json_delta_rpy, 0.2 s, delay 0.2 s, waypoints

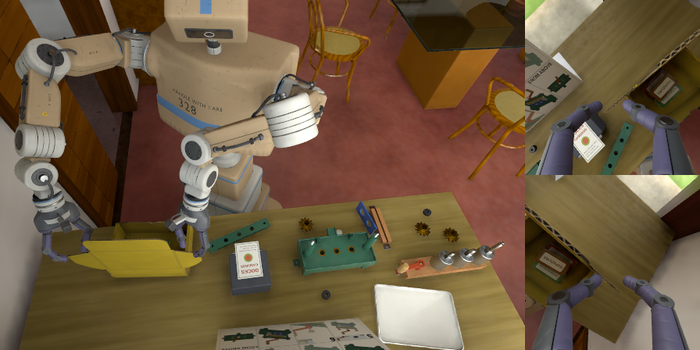R 593 -135 232, 36 25 -90, 87 -44 23, 30, tips 0 -23 146, 0 23 147. L 467 131 231, 43 0 -90, -22 -97 -11, 29, tips 0 23 146, 0 -22 146. Base. Camera 703 392 1047, -54 -17 -82, -38 93 5

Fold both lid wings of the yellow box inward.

{"right": {"position": {"x": 0.5, "y": -1.0, "z": -14.7}, "grip": 0.23, "thumb": {"thumb_x": 0.0, "thumb_y": -0.1, "thumb_z": 0.1}, "index": {"index_x": 0.0, "index_y": -0.4, "index_z": 0.1}}, "left": {"position": {"x": 0.3, "y": 0.0, "z": -10.1}, "thumb": {"thumb_x": 0.0, "thumb_y": 0.2, "thumb_z": 0.1}, "index": {"index_x": 0.0, "index_y": -0.3, "index_z": 0.1}}}
